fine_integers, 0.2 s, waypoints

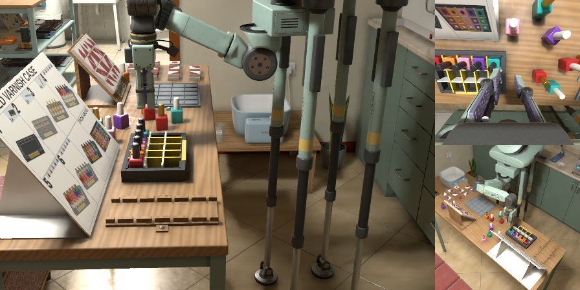R 619 292 123, 0 0 -100, -16 -99 0, 27. Base. Camera 737 1594 562, -21 -89 -40, -97 23 1
61904,29157,12313,-31281,2577,-58,2706,0,0,0

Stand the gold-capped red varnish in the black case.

59508,24344,12313,-31378,2172,105,2706,0,2,1
